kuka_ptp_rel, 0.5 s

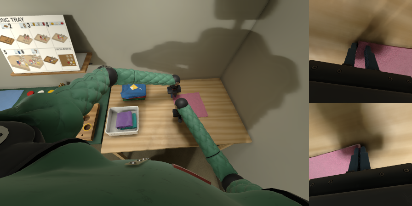R joints 10 16 -38 102 12 -102 22, 596 -84 804, 4 -12 -99, -28 95 -13, 2. L joints 61 19 -96 70 68 -61 -102, 808 -2 795, 3 -8 -100, 34 -94 9, 21. Torso joints 932. Base. Camera 133 16 1678, 53 13 -84, 23 -97 0

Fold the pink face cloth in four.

R: GRIP(0.9)
L: PTP_REL {A1 -0.03, A2 -0.53, A3 0.15, A4 -0.63, A5 0.15, A6 -0.05, A7 -0.24}
L: GRIP(11.6)
